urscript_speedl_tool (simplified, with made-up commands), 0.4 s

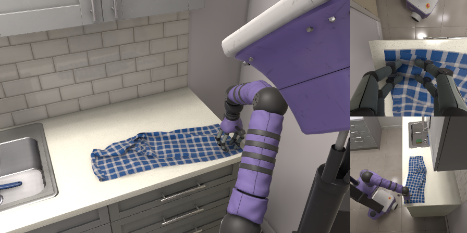R 231 933 1138, 0 100 0, -91 0 -42, 25, tips 18 -21 147, 18 20 147, -18 21 146, -18 -21 146. Camera 1860, 0 57 82, 100 0 0

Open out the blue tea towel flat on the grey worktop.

speedl(in_tool([-0.001, 0.005, -0.072, 0.00, 0.00, 0.02]), a=5)
rq_move(173)
set_thumb([0.000, -0.019, 0.000])
set_index([0.000, 0.024, 0.000])
set_middle([0.000, 0.021, -0.001])
set_ring([0.000, -0.017, 0.001])
